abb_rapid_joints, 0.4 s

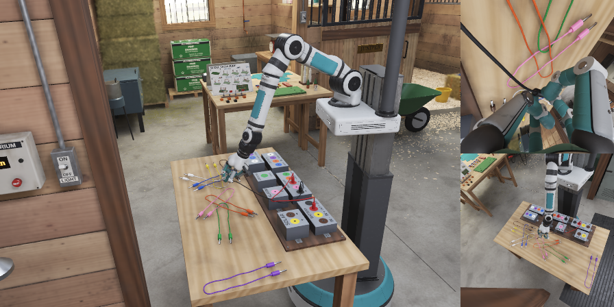R joints -20 52 107 76 -14 -28, 626 149 92, 45 -8 -89, 76 -50 42, 26, tips 0 28 100, 26 -9 109, 9 11 146, -16 12 148, -26 -9 108. Torso joints 882. Base. Camera 621 1569 891, 0 -91 -42, -100 3 -5
MoveAbsJ [-20.3,52.2,107.1,76.5,-13.5,-27.6], vmax, fine, tool0;
g_MoveTo 25.7;
Set_thumb [0.0,27.8,99.9];
Set_index [25.5,-8.6,108.6];
Set_middle [8.9,11.5,145.8];
Set_ring [-16.5,11.8,147.9];
Set_little [-26.1,-8.7,108.4];
Set_torso [881.7];
Set_base [0.0,0.0,0.0];

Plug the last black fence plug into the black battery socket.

MoveAbsJ [-19.7,50.8,107.8,78.7,-12.1,-29.4], vmax, fine, tool0;
g_MoveTo 10.8;
Set_index [25.6,-8.5,108.9];
Set_middle [-1.5,9.5,141.5];
Set_ring [-7.0,11.2,145.8];
Set_little [-25.4,-8.5,108.5];
